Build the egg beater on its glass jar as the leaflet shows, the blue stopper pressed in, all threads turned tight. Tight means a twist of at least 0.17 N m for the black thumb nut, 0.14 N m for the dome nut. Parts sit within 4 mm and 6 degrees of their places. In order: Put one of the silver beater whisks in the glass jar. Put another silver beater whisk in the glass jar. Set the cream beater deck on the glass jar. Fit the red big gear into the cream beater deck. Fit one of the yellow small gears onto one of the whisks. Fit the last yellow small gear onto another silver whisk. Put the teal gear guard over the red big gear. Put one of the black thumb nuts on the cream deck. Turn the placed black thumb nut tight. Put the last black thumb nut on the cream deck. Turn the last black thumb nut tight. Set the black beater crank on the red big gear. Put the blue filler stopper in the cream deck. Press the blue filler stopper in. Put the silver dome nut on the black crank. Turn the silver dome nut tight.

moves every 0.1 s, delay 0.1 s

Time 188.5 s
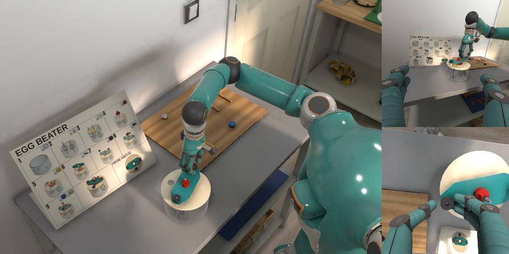C546 R503756451501600500445501416029t500476646i512523647m488522647e533710518 L516742351451508587587500549126t500575645i512426647m488426647e607779301

Rt500506500i500494500m500494500
Rt500506500i500494500m500499500
Rt500506500i500499500
Rt500504498i500497498m500496498
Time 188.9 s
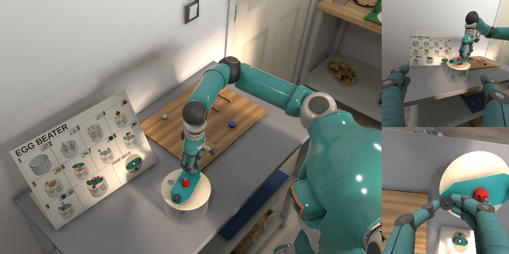C546 R504756451501600500445501416017t500483646i512517647m488518647e533710518 L516742351451508587587500549126t500575645i512426647m488426647e607779301

R500501500t500506496i500494497m500492497
R500501499500502500500t500507496i500492497m500491497
R500500499500514500500
R501500499500529500500
R501500499500544500500m500494498e500494500
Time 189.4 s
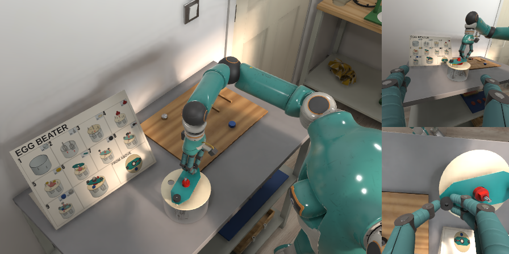C546 R504756451501600500439501421015t500483645i512516646m488516646e533710518 L516742351451508587587500549126t500575645i512426647m488426647e607779301

R501500499501554500500
R501500498501558500500
R501500498500559500500
R500500498500559500500
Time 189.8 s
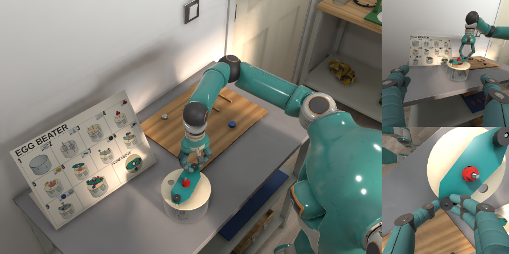C546 R504756451501600501401501483015t500483645i512516646m488516646e533708518 L516742351451508587587500549126t500575645i512426647m488426647e607779301

R500500498500559500500
R499500498500559500500e500494498
R499500498500559500500t500508497
R499500498500559500500t500509497i500493498m500493498
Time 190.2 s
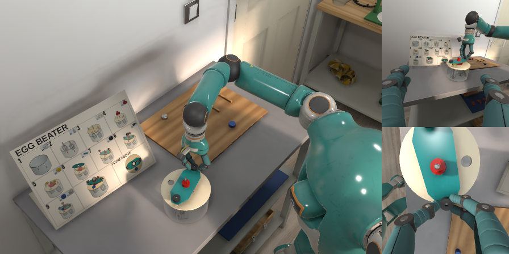C546 R504756450501600500423501564015t500483645i512516646m488516646e533707518 L516742351451508587587500549126t500575645i512426647m488426647e607779301

R499501499500559500500t500508497i500494498m500494498
R498500499500559500500
R498500500500560500500
R498500500500559500500e501494500
